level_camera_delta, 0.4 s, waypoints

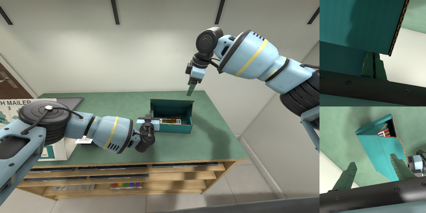R 146 265 456, -11 98 18, -25 15 -96, 74. L -50 428 453, 7 15 99, -100 1 7, 2. Base. Head -4 40. Camera 1418, 0 64 77, 100 0 0

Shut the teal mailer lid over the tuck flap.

R439517507484483486500 L500502499498500500498 E499500
